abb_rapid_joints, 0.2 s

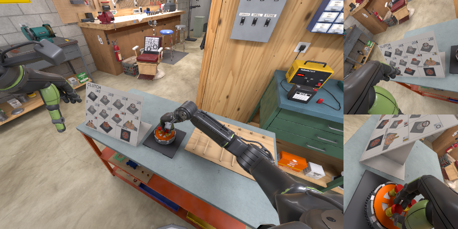R joints 45 26 -44 88 45 -69 4, 564 -100 113, 0 0 -100, 81 59 0, 13, tips 14 33 123, 24 62 125, 6 61 125, -10 40 62, -21 40 56. L joints 103 53 -66 122 81 -101 65, 424 194 427, 0 -1 -100, -100 0 0, 96, tips 15 12 123, 21 -106 124, 4 -106 125, -13 -107 122, -28 -104 102. Torso joints 462. Base. Camera 105 -18 657, 72 -17 -67, -22 -97 0
T_ROB_R: MoveAbsJ [44.9,25.8,-44.3,88.3,45.4,-68.6,3.7], vmax, fine, tool0;
T_ROB_R: g_MoveTo 13.5;
T_ROB_R: Set_thumb [14.2,33.0,123.4];
T_ROB_R: Set_index [24.4,61.7,125.4];
T_ROB_R: Set_middle [5.5,61.1,124.7];
T_ROB_R: Set_ring [-9.9,40.4,61.8];
T_ROB_R: Set_little [-21.0,39.8,56.2];
T_ROB_L: MoveAbsJ [103.2,52.9,-65.6,121.9,80.7,-101.4,65.2], vmax, fine, tool0;
T_ROB_L: g_MoveTo 96.0;
T_ROB_L: Set_thumb [15.0,12.0,123.1];
T_ROB_L: Set_index [21.1,-105.6,124.2];
T_ROB_L: Set_middle [4.0,-106.2,125.3];
T_ROB_L: Set_ring [-12.6,-106.9,121.5];
T_ROB_L: Set_little [-28.2,-104.4,102.2];
Set_torso [461.6];
Set_base [0.0,0.0,0.0];

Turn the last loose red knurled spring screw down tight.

T_ROB_R: MoveAbsJ [42.1,21.1,-44.3,93.5,22.9,-79.0,34.7], vmax, fine, tool0;
T_ROB_R: g_MoveTo 0.0;
T_ROB_R: Set_thumb [16.6,48.9,117.8];
T_ROB_R: Set_index [22.1,50.9,121.5];
T_ROB_R: Set_middle [5.5,52.9,121.0];
T_ROB_R: Set_ring [-9.9,40.4,58.8];
T_ROB_R: Set_little [-20.9,39.8,54.7];
Set_base [0.0,-0.1,0.0];
